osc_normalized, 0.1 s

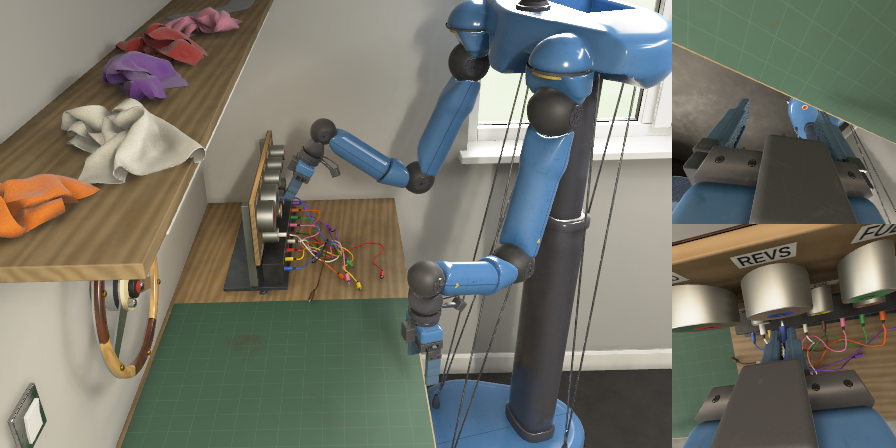R 584 -326 1089, 47 -12 -87, -26 -97 0, 11. L 439 386 982, 0 0 -100, 0 -100 0, 94. Base. Camera 888 1444 1958, -21 -85 -48, -97 26 -3

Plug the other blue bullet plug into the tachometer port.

[0.008, -0.001, -0.002, 0.000, 0.000, 0.000, 1.00, 0.000, 0.000, 0.000, 0.000, 0.000, 0.000, -1.00, 0.000, 0.000, 0.000]
